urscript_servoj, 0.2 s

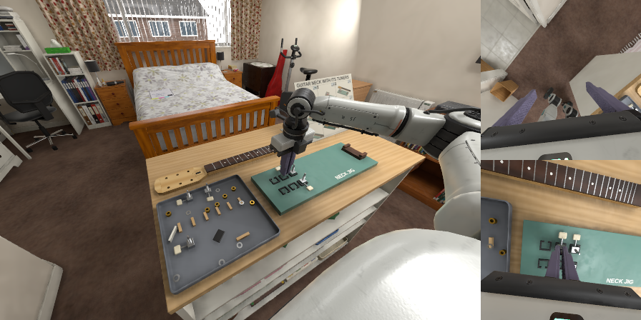R joints 86 76 -84 107 -98 91 35, 435 -427 60, 9 -10 -99, -9 -99 10, 6. L joints 121 59 -102 99 -72 101 -92, 439 322 202, 0 0 -100, 74 -68 0, 128. Torso joints 365. Base. Camera 143 -46 466, 66 -42 -62, -54 -84 0
servoj([1.5071, 1.3244, -1.4742, 1.8645, -1.7103, 1.5858, 0.6183]) # right
rq_move(243) # right
servoj([2.1044, 1.0277, -1.7880, 1.7283, -1.2590, 1.7706, -1.6107]) # left
rq_move(0) # left
set_torso([0.365])
set_base([0.000, 0.000, 0.0000])

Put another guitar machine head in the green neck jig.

servoj([1.5017, 1.3254, -1.4761, 1.8673, -1.7138, 1.5794, 0.6206]) # right
rq_move(255) # right
